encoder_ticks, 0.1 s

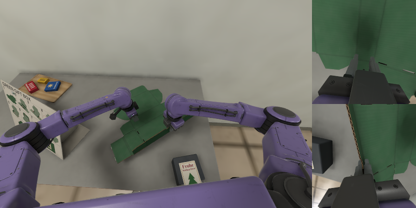R joints 64 46 97 119 -77 -107 -10, 397 -121 107, 0 0 -100, 89 45 0, 7. L joints 67 32 94 92 -84 -87 20, 509 72 68, 7 -13 -99, -92 -40 -1, 35. Torso joints 794. Base. Head -7 54. Camera 121 -8 720, 58 -7 -81, -12 -99 0
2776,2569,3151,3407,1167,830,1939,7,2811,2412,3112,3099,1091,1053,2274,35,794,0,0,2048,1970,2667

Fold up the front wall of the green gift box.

2726,2649,3150,3461,1114,868,2029,0,2778,2474,3151,3119,1093,1125,2075,6,794,0,0,2048,1970,2666
